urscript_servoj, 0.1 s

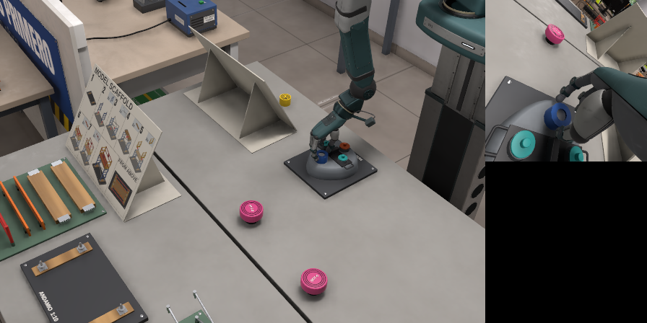R joints 17 78 118 -53 0, 438 -99 83, 0 0 -100, 96 -29 0, 20, tips 4 23 124, 29 71 125, 6 45 70. Torso joints 923. Base. Camera 1434 916 1269, -43 -62 -66, -82 57 0
servoj([0.2947, 1.3580, 2.0650, -0.9257, 0.0059])
rq_move(202)
set_thumb([0.004, 0.023, 0.124])
set_index([0.029, 0.071, 0.125])
set_middle([0.006, 0.045, 0.070])
set_torso([0.923])
set_base([0.000, 0.000, 0.0000])

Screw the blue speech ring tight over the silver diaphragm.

servoj([0.2967, 1.3589, 2.0650, -0.9260, 0.0039])
rq_move(208)
set_thumb([-0.005, 0.024, 0.124])
set_index([0.035, 0.067, 0.125])
set_middle([0.006, 0.045, 0.069])
